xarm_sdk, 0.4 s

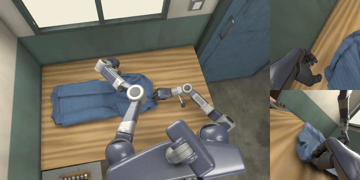R 432 -64 33, 5 52 -85, 8 85 52, 0, tips 13 41 125, 22 52 126, 5 51 125, -12 47 121, -28 49 109. L 682 175 93, 0 0 -100, -82 57 0, 36, tips 15 -22 125, 21 -72 125, 4 -72 125, -12 -73 121, -28 -75 109. Base. Camera 0 174 1314, 38 -8 -92, -17 -98 2
right.set_servo_cartesian([432.4, -63.7, 33.0, 148.5, 0.1, 174.8])
right.set_gripper_position(0)
right.move_thumb(13.3, 41.4, 124.5)
right.move_index(21.5, 52.3, 126.2)
right.move_middle(5.0, 50.8, 125.5)
right.move_ring(-12.2, 47.3, 121.5)
right.move_little(-27.9, 48.8, 109.1)
left.set_servo_cartesian([682.4, 175.4, 92.9, 179.9, 0.1, -125.0])
left.set_gripper_position(316)
left.move_thumb(15.2, -21.6, 124.6)
left.move_index(21.1, -72.4, 125.1)
left.move_middle(4.0, -72.1, 124.9)
left.move_ring(-12.2, -72.9, 121.2)
left.move_little(-27.8, -75.0, 109.2)
base.move(0.0, 0.0, 0.0)

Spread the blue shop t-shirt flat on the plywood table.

right.set_servo_cartesian([432.3, -69.1, 27.9, 147.0, -0.1, 174.8])
right.move_thumb(20.1, 80.0, 102.7)
right.move_index(18.6, 28.0, 114.2)
right.move_middle(5.3, 39.9, 119.2)
right.move_little(-27.9, 49.6, 109.1)
left.set_servo_cartesian([682.3, 175.6, 92.7, 179.9, 0.1, -125.0])
left.set_gripper_position(318)
left.move_thumb(15.3, -21.3, 124.6)
left.move_index(21.1, -72.5, 125.6)
left.move_middle(4.0, -72.0, 124.9)
left.move_ring(-12.3, -72.8, 121.2)
left.move_little(-27.7, -74.8, 109.2)
base.move(0.0, -0.3, 0.0)
